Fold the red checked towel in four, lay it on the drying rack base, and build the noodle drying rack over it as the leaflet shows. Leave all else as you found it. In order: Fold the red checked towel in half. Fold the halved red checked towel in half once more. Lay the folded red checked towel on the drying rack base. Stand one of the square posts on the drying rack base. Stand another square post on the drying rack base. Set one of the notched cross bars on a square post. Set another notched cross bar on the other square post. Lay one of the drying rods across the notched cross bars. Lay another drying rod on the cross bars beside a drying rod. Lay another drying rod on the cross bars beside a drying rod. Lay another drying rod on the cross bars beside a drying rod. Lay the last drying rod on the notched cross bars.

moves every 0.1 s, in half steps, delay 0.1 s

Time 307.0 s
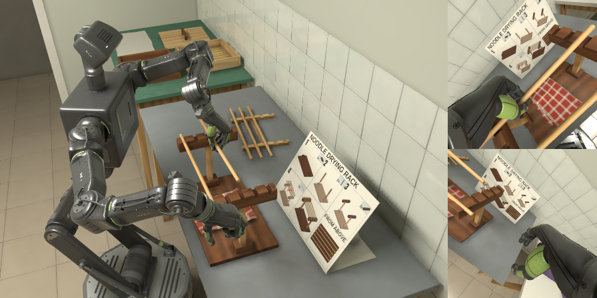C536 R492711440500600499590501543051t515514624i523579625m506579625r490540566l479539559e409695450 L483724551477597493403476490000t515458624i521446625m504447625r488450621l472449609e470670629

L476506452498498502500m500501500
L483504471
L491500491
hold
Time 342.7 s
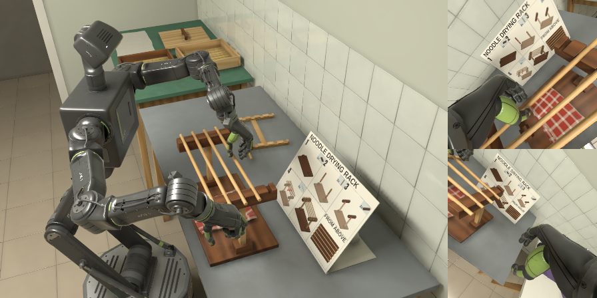C536 R492711440500600499590501543051t515514624i523579625m506579625r490540566l479539559e409695450 L503725549474596496405473485022t515472624i521435626m504435625r487434622l472432609e470675621

L505472584500502496500e501480576
L503480600500502496500e498488593
L502486608499502494500e494494597
L502488610501502494500e487498600
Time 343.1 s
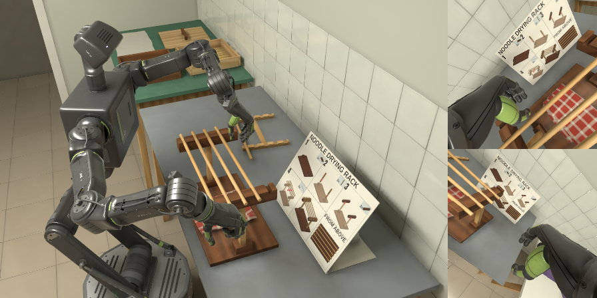C536 R492711440500600499590501543051t515514624i523579625m506579625r490540566l479539559e409695450 L504720564477597496404476486022t515472624i521435626m504435625r487434622l472432609e470671637

L502488610502502496500e481500598
L502490610502504496500e474504597
L502490610501504494500e468506595
L500492610e462510592
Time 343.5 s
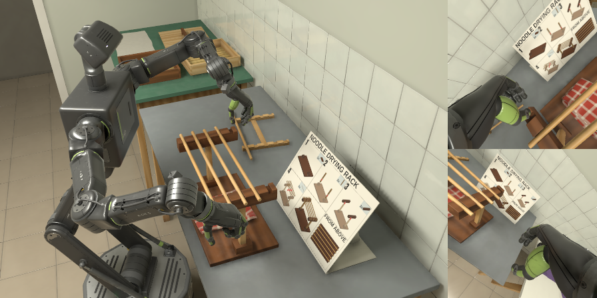C536 R492711440500600499590500543051t515514624i523579625m506579625r490540566l479539559e409695450 L505718588481598497403480488022t515472624i521435626m504435625r487434622l472432609e466670660

L500492610502502496500
L502502608501502494500
L503516602499502494500
L502538592500504496500
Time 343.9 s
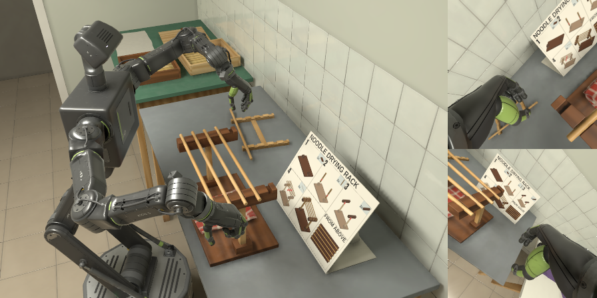C536 R492711440500600499590501543051t515514624i523579625m506579625r490540566l479539559e409695450 L506718614485599497402485489022t515472624i521435626m504435625r487434622l472432609e456674680

L502556586502504496500
L501568580501502494500e453538554
L501576578501502494500e450538551
L501578576501502494500e450534545
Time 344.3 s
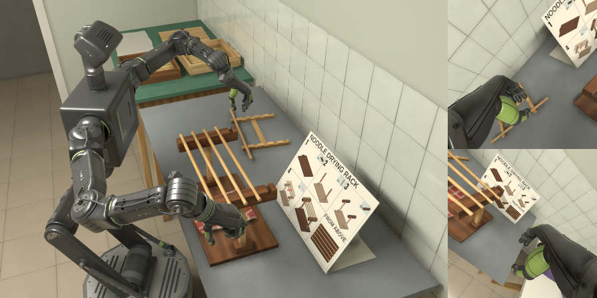C536 R493711440500600499590501543051t515514624i523579625m506579625r490540566l479539559e409695450 L506731632489599498401489492022t515472624i521435626m504435625r487434622l472432609e446682694

L501580576499502494500
L501578576499502494500
L501578576501502494500
L501580576501502494500
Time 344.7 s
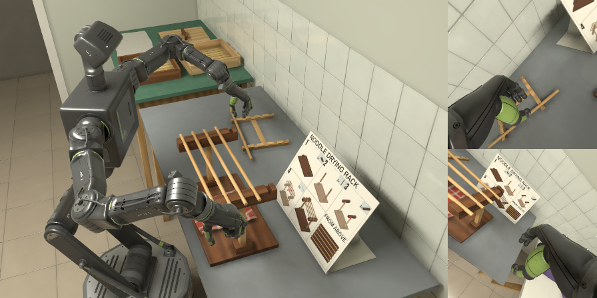C536 R492711440500600499590501543051t515514624i523579625m506579625r490540566l479539559e409695450 L507749648493600498400493494022t515472624i521435626m504435625r487434622l472432609e435690703

L501580574499502494500
L501578574499502494500
L501578576501502494500
L500572572501502494500
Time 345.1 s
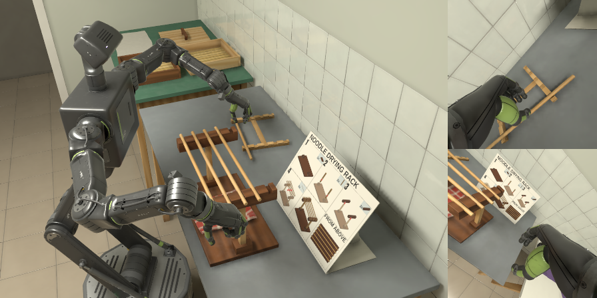C536 R492711440500600499590501543051t515514624i523579625m506579625r490540566l479539559e409695450 L507766664497600499400497495022t515472624i521435626m504435625r487434622l472432609e426696708

L499566562500502496500
L500550548500502496500
L501532532
L500516518
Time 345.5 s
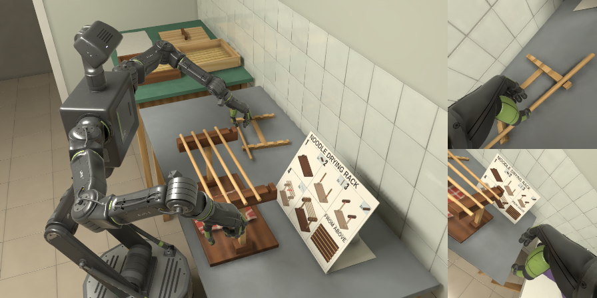C536 R492711441500600499590501543051t515514624i523579625m506579625r490540566l479539559e409695450 L508779677500600499400500497022t515472624i521435626m504435625r487434622l472432609e422699709

L499506506
hold
hold
hold
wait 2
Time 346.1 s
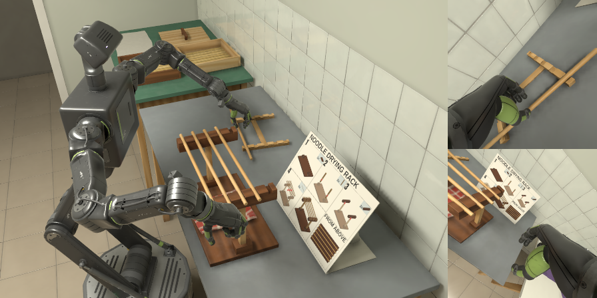C536 R492711440500600499590501543051t515514624i523579625m506579625r490540566l479539559e409695450 L508781678500600499400500497022t515472624i521435626m504435625r487434622l472432609e422699709

L500498498
hold
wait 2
L498502500
L498508500e508496497
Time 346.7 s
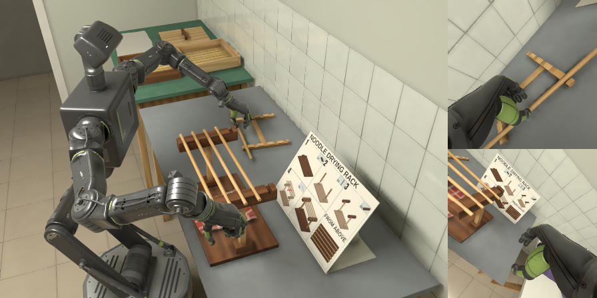C536 R492711440500600499590501543051t515514624i523579625m506579625r490540566l479539559e409695450 L508781678500600499400500497022t515472624i521435626m504435625r487434622l472432609e422700709

L496514500
L498518498
L496524498
L498524500
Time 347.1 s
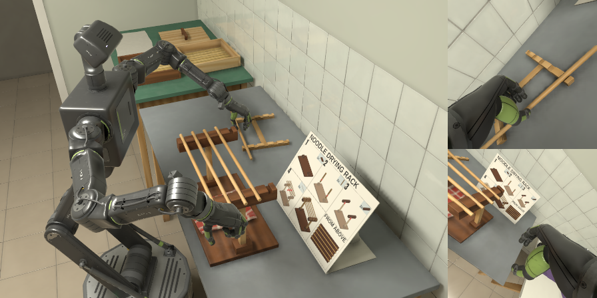C536 R492711440500600499590501543051t515514624i523579625m506579625r490540566l479539559e409695450 L508784678500600499400500497022t515472624i521435626m504435625r487434622l472432609e424700708

L498524500
L498518500
L498512502
L500506502
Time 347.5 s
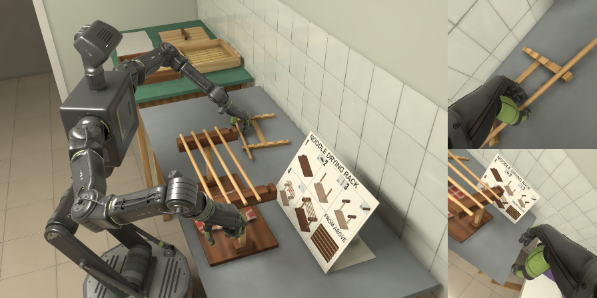C536 R492711440500600499590501543051t515514624i523579625m506579625r490540566l479539559e409695450 L507790677500600499400500497022t515472624i521435626m504435625r487434622l472432609e425701707

hold
hold
hold
Lt500495500i500506500m500505500r500505500l500505500
hold
